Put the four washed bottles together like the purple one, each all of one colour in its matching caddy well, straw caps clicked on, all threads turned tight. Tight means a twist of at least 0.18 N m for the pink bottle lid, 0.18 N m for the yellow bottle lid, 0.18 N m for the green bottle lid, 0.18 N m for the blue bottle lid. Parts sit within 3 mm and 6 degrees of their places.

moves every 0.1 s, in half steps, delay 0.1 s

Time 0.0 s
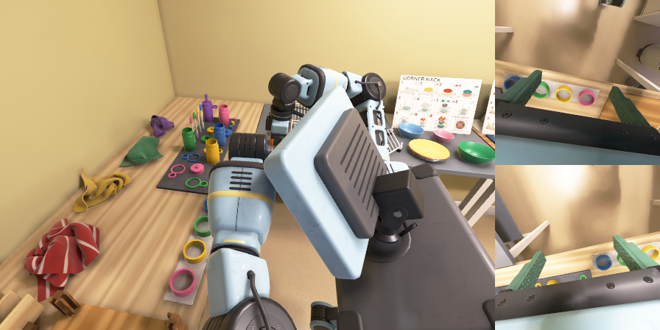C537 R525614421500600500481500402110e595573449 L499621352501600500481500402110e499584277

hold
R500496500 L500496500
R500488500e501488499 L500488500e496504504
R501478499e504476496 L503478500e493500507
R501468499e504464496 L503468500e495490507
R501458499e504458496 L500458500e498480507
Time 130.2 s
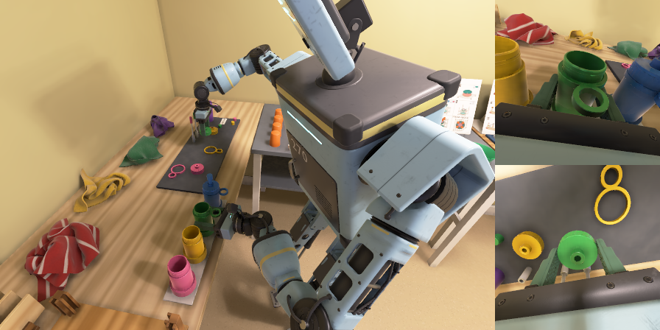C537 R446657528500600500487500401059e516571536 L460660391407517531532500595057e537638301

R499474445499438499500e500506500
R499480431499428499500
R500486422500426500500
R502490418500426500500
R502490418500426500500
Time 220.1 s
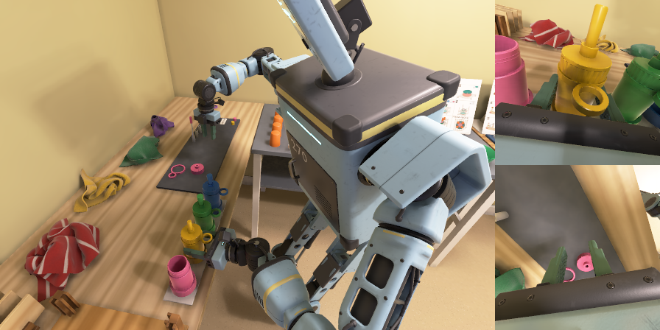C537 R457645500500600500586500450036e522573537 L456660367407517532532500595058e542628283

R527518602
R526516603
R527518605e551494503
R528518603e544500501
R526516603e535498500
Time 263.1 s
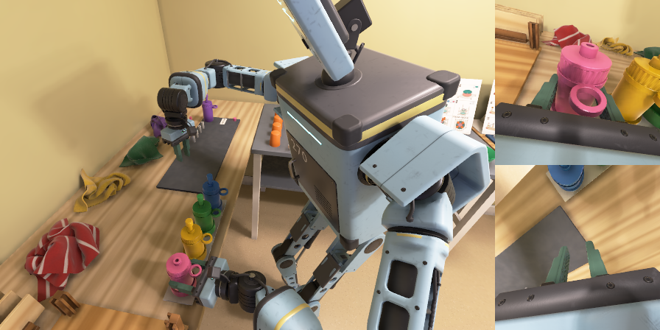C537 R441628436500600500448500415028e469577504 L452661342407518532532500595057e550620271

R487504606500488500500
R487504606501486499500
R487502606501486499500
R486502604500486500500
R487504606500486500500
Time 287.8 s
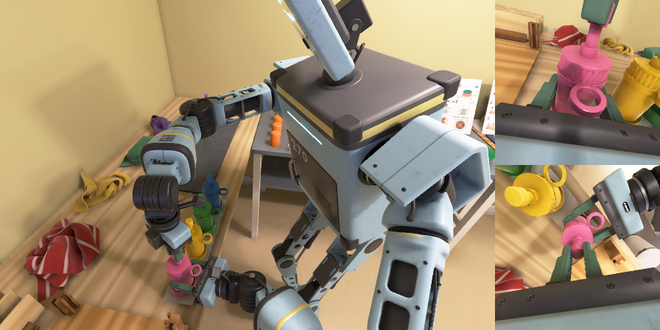C537 R453637341499600500576500435019e463582417 L452661342407517531532500595057e550620271

R500486500e499486501
R500486500e500484500
hold
R500498500
hold
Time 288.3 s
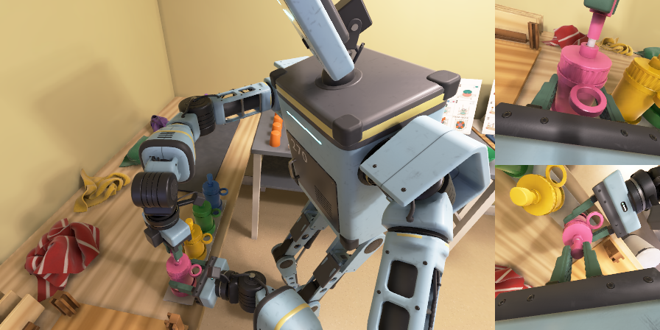C537 R453635341500600500576500435019e463580417 L452661342407518532532500595057e550620271

L500500500500500500523
R500504500
R500510500 L501500499
R500510500 L512500495
R500506500500500500517 L527500492
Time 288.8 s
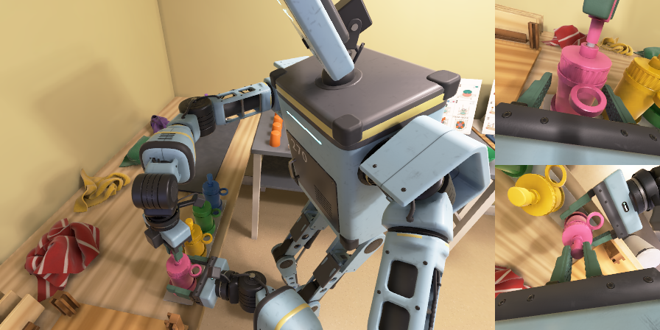C537 R453637341500600500576500435019e463580417 L453660342407518532532500595080e551619271

L552502483
R501500501 L575502476
R500488500 L584500470
R500474500 L581500473
R497454500 L563500478
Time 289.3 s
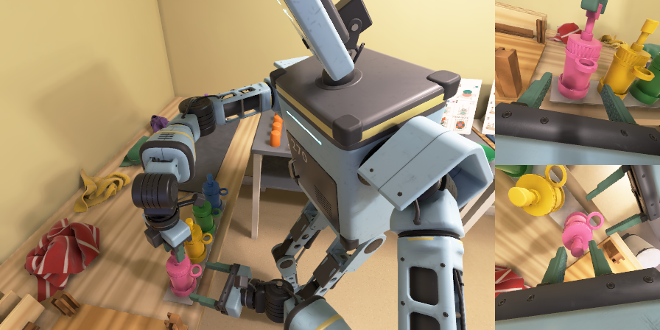C537 R453635341500600500576500435036e463580417 L470660336407518531532500595080e563617266

R493436501 L542500487
R481430503 L520500493
R468438507
R466454507
R474474504
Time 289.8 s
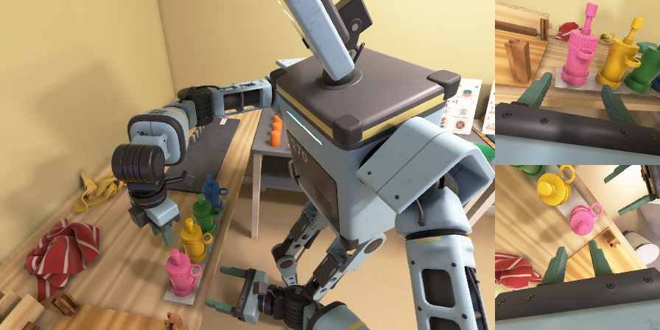C537 R448618342500600500576500435036e462572417 L478661333407518532532500595080e572614263

R487488501
hold
hold
hold
R500500500
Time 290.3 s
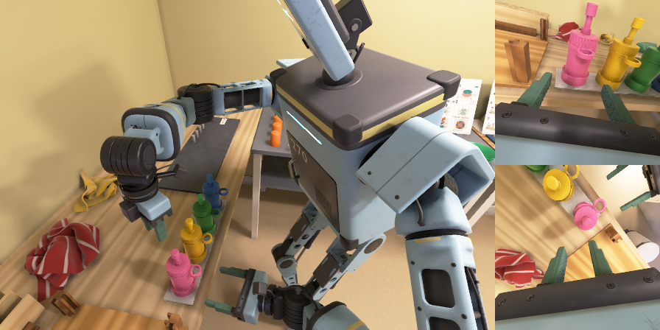C537 R445616342500600500576500435036e463570417 L478661333407518532532500595080e572614263

hold
hold
hold
hold
hold
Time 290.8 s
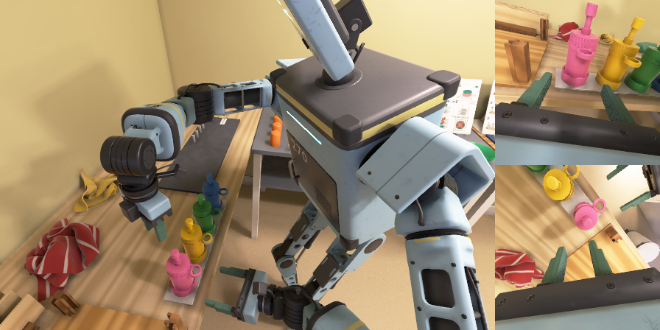C537 R445616342500600500576500435036e463570417 L478661333407518532532500595080e572614263

done
